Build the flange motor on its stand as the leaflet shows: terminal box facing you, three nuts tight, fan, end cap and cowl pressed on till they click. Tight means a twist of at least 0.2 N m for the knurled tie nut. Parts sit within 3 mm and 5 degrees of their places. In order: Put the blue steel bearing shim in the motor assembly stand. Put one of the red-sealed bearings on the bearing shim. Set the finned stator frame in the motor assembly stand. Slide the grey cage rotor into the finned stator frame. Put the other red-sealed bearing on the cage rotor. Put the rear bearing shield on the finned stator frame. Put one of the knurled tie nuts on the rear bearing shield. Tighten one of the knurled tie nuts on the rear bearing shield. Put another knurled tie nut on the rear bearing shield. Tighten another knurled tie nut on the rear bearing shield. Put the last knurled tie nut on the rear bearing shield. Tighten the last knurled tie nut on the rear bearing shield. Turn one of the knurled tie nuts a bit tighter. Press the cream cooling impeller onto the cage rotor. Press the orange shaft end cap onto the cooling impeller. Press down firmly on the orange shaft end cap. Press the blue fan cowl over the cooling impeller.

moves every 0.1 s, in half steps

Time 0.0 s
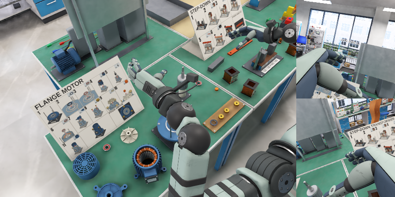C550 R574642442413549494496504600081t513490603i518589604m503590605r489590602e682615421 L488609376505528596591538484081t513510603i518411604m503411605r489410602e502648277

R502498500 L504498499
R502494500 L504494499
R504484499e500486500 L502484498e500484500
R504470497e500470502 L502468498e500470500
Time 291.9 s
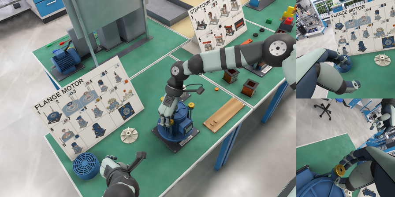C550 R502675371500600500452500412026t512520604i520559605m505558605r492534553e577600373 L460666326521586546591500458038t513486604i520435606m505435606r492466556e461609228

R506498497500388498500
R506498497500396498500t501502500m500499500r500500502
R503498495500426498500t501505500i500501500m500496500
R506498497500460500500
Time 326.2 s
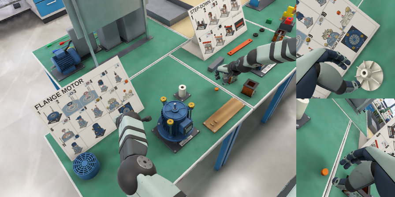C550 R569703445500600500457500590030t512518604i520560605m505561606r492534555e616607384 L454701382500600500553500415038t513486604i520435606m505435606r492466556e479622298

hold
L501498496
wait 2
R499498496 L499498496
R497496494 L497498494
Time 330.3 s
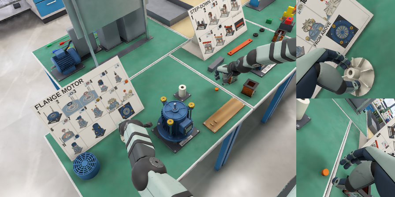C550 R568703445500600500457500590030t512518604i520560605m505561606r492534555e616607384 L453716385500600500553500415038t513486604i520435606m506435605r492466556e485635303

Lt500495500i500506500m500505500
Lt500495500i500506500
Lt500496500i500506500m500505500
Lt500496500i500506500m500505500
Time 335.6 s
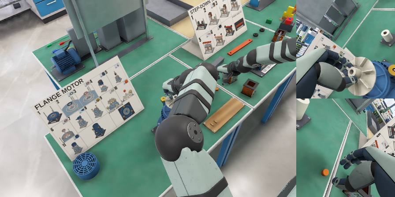C550 R568703445500600500457500590030t512518604i520560605m505561606r492534555e616607384 L506660386500600500557500418012t513476604i521448605m505454604r491464547e503591303

hold
L499502496
L497506494502498500500
L497510494504498499500
L497510494504500499500
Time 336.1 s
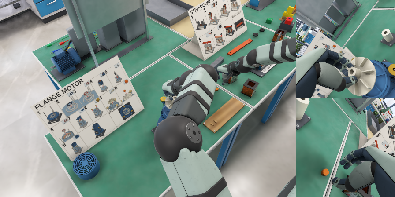C550 R568703445500600500457500590030t512518604i520560605m505561606r492534555e616607384 L506661386500600501558501418012t513476604i521448605m505454604r491464547e502592303

L497510496m501503499
L499510496
L499510496
L499510496
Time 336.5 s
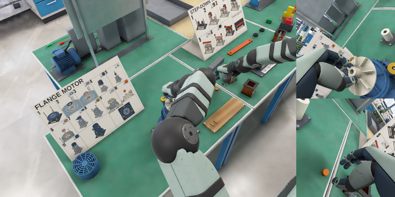C550 R568703445500600500457500590030t512518604i520560605m505561606r492534555e616607384 L506663386500600502558502418012t513476604i521448605m506454604r491464547e501593303

L499510496t503481494i496517493
L499510496
L502510498
L502510498t503480493
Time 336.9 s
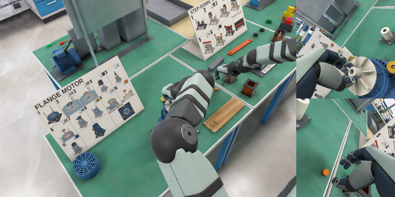C550 R568703445500600500457500590030t512518604i520560605m505561606r492534555e616607384 L506666386500600502558502418012t513476604i522449605m506454604r491464547e501594304

L499510496t503479492i495518492
L499510496
L499510496t503478492m499504498
L501512496
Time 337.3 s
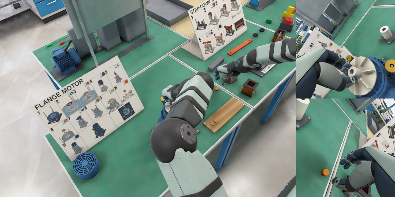C550 R568703445500600500457500590030t512518604i520560605m505561606r492534555e616607384 L506668386500600502558502418012t513475604i518448605m505454604r491464547e501595304

L499512496
L499512496m500504498
L499510496t503477492
L499510496
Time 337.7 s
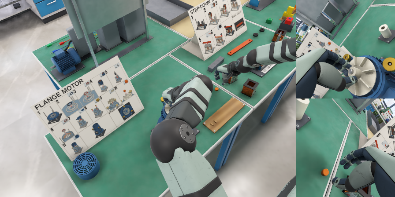C550 R568703445500600500457500590030t512518604i520560605m505561606r492534555e616607384 L506671386500600502558502418012t513475604i518448605m505454604r491464547e500596305

L499510496t503474490i499520492m500505498
L499512496
L500512498500500500500t502475490i497520491
Li494521490
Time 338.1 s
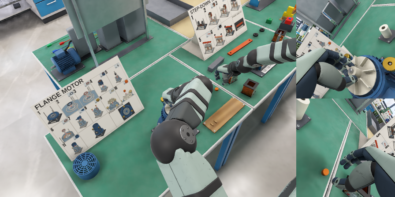C550 R568703444500600500457500590030t512518604i520560605m505561606r492534555e616607384 L506671386500600503558502418010t514475604i524449605m505456604r491464547e500597305

hold
Li491521489
Lt502484495i498515494m500502499
L501510496t500496499i501505499m500501500
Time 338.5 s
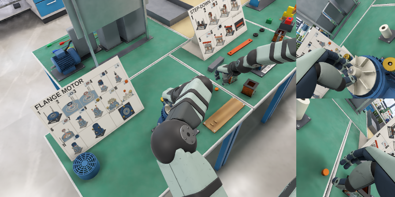C550 R568703444500600500457500590030t512518604i520560605m505561606r492534555e616608384 L506671386500600503558502419009t512474604i520448605m505456604r491464547e500597305

Lt500501500i501500500m500499500
L502508498i501500500
L501506496t500501501i501500500m500499500
Lt500502500i501500499m500498500
L499504496t500505500i501497499m500495500
